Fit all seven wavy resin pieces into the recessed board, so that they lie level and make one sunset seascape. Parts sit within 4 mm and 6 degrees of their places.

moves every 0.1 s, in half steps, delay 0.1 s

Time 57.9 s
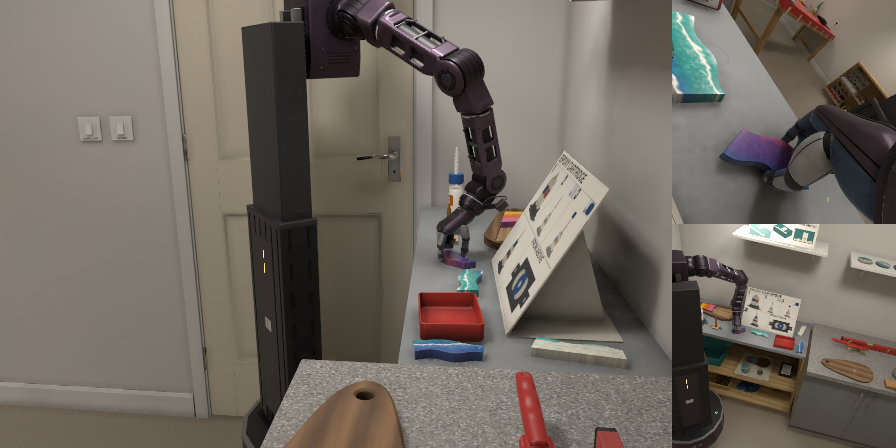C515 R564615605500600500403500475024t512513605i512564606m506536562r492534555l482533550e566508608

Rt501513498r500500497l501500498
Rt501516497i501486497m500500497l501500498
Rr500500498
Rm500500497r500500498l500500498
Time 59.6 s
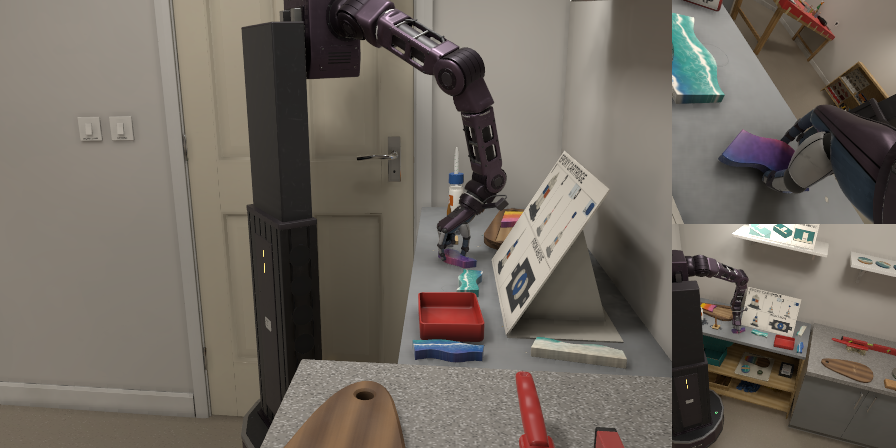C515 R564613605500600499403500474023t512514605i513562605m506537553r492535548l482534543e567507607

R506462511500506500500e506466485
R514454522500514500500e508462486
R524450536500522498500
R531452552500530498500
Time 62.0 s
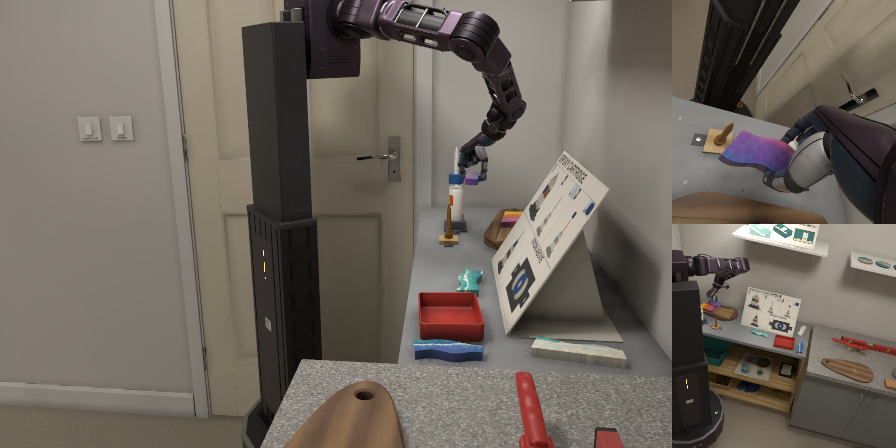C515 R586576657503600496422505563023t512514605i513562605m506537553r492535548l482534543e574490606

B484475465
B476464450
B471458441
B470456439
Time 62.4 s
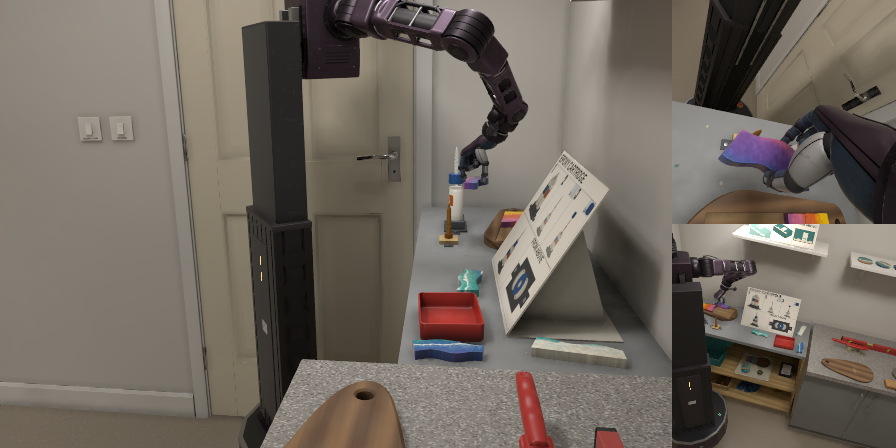C515 R581576633502600495430505571023t512514605i513562605m506537553r492535548l482534543e560490578

B474462447
B480470459
B489483476
hold
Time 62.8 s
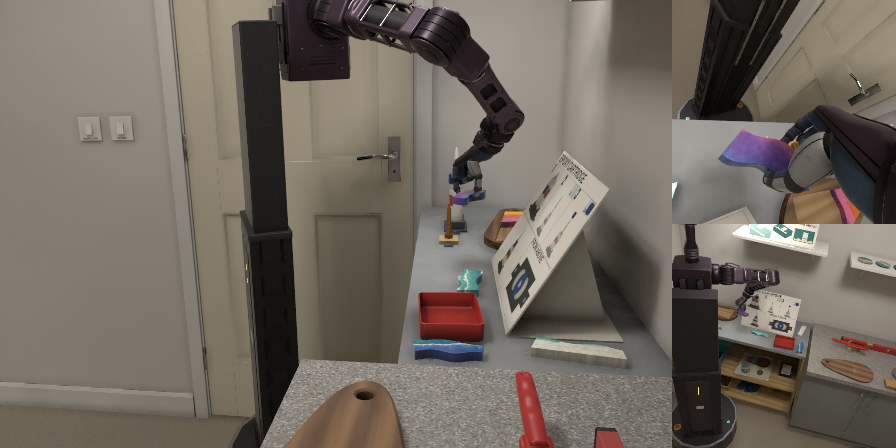C515 R570576601502600496440504580023t512514605i513562605m506537553r492535548l482534543e547490556

hold
hold
hold
hold
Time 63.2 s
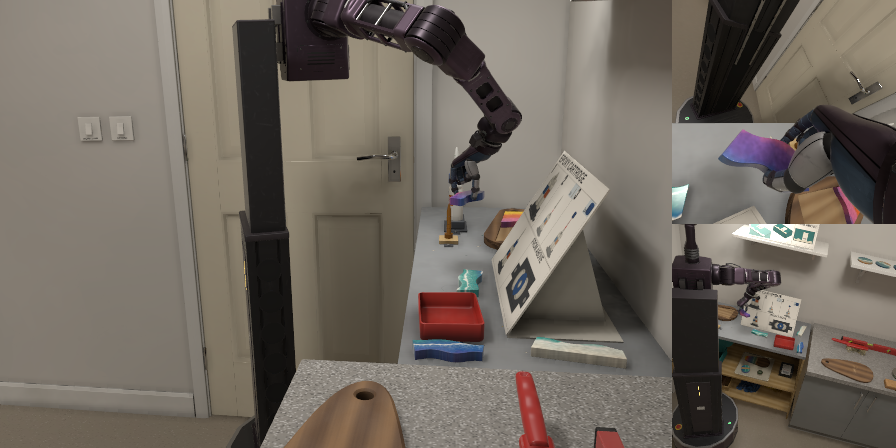C515 R570576601502600495441505580023t512514605i513562605m506537553r492535548l482534543e545490554

hold
hold
hold
hold
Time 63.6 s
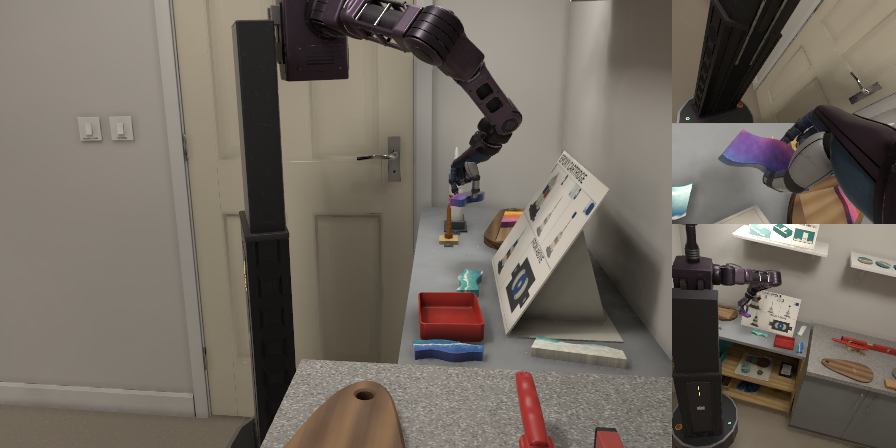C515 R569576599502600495441505580023t512514605i513562605m506537553r492535548l482534543e545490554

hold
R498500500
R498508500e500510500
R498524502e500526500
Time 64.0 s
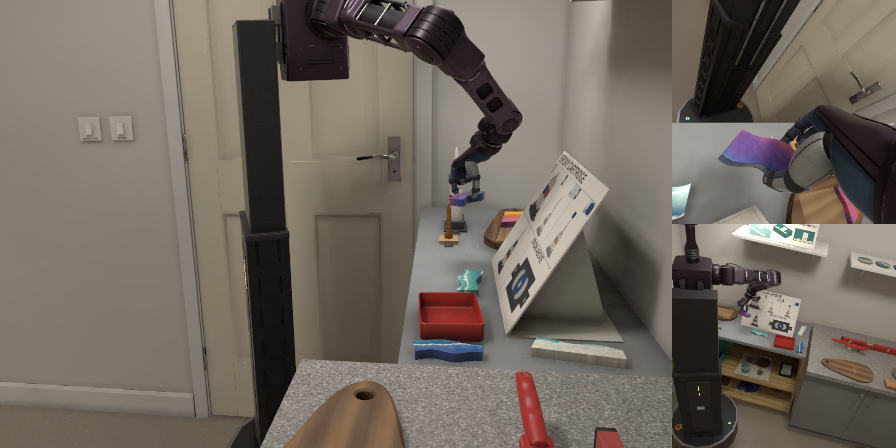C515 R570576600502600495441505580023t512514605i513562605m506537553r492535548l482534543e545490554

R498540502e500540500
R498550502e500548502
R498548502e500546502
R498542502e500542500
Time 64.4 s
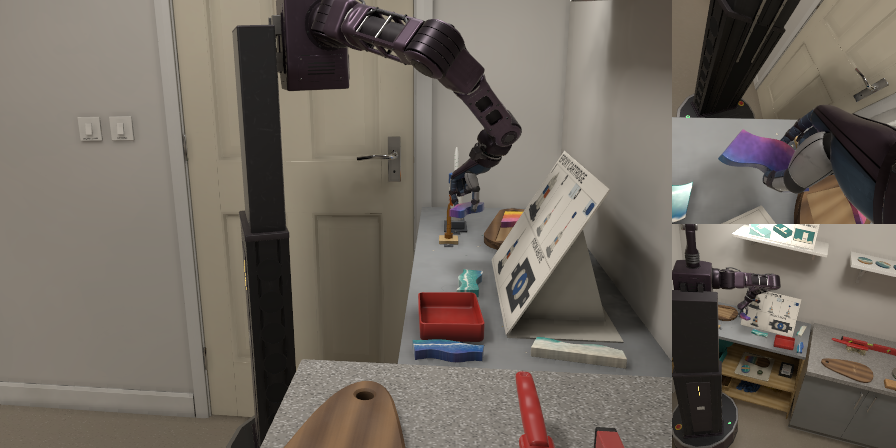C515 R570585600502600495441505580023t512514605i513562605m506537553r492535548l482534543e545500554

R498538502e500540498
R498526502e497534494
R498512502
hold
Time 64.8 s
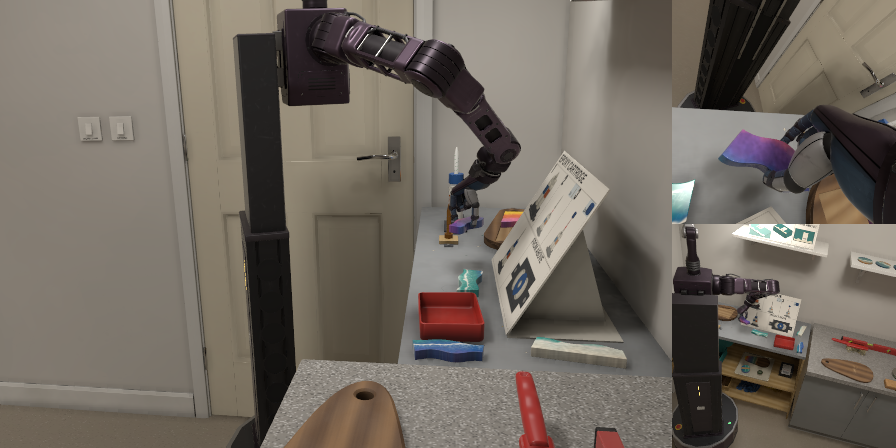C515 R570592600502600495441505580023t512514605i513562605m506537553r492535548l482534543e545506554

hold
hold
hold
R518504521500510500500
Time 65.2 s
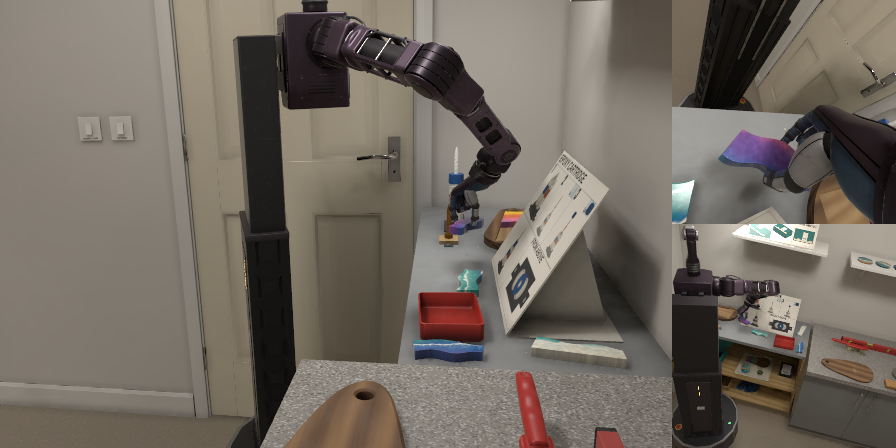C515 R570592600502600495441505580023t512514605i513562605m506537553r492535548l482534543e545506554

R540506544500520500500
R558508565502530500500
R568506576502536500500
R570506579502538500500
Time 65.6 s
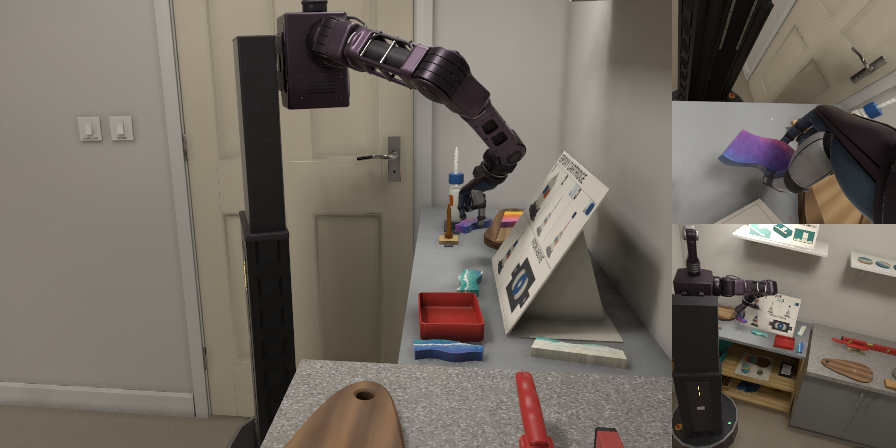C515 R577593607501600496452504587023t512514605i513562605m506537553r492535548l482534543e550509558

R571504581502538500500
R569504582502540500500
R571502583502540498500
R569502582502540498500
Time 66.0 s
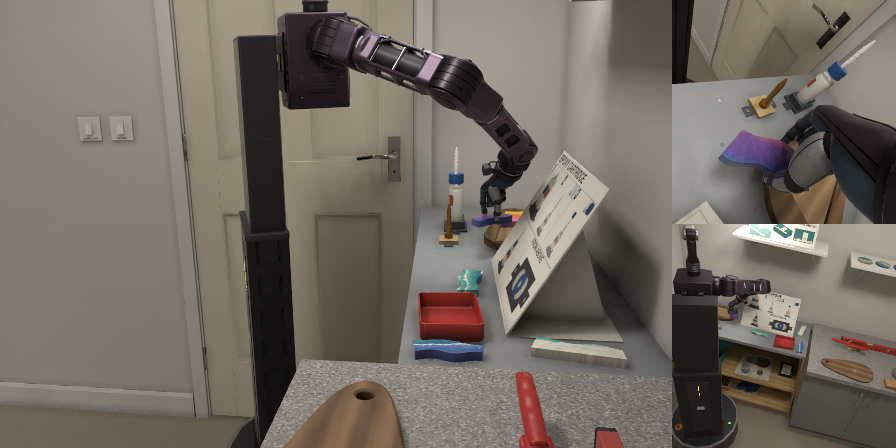C515 R594595626499600497481503598023t512514605i513562605m506537553r492535548l482534543e560514573

R569502582502540498500
R566504580502540498500
R564504578502540498500
R559506573503538495500
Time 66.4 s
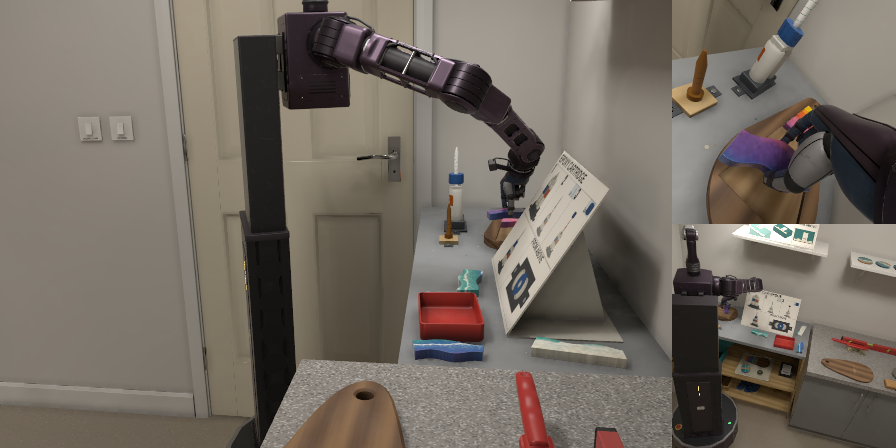C515 R608596642498600498509502600023t512514605i513562605m506537553r492535548l482534543e567517587

R552510564501532496500
R539518548502524498500
R524524534500518498500
R511518516500510498500
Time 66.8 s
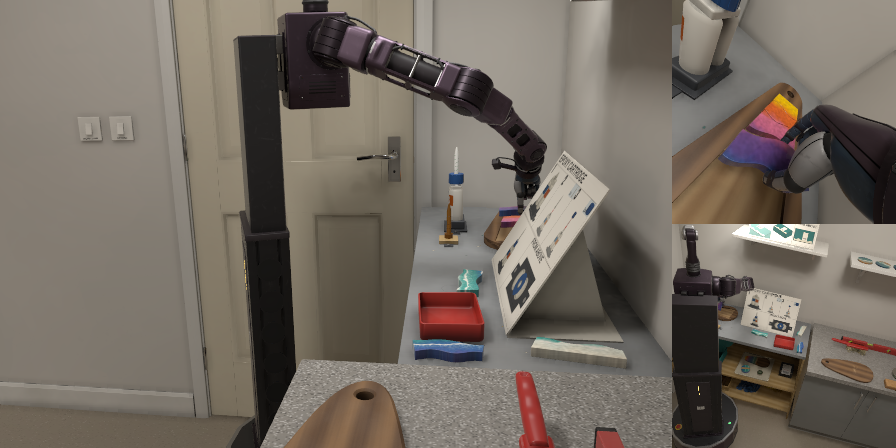C515 R619599654499600500530500595023t512514605i513562605m506537553r492535548l482534543e569520599

hold
hold
hold
R498498502
